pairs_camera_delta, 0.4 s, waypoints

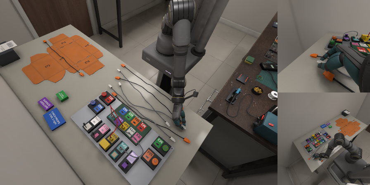R 218 165 716, 46 83 31, -67 55 -50, 2, tips 11 29 105, 14 50 106, 5 37 56. Base. Camera 696, 5 -57 -82

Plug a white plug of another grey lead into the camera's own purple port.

position x=+1 y=+9 z=+12 rotation rx=-0.3 ry=+0.6 rz=-0.5 grip=-2 thumb thumb_x=+1 thumb_y=+6 thumb_z=-2 index index_x=+0 index_y=-7 index_z=-2 middle middle_x=+0 middle_y=+0 middle_z=+0
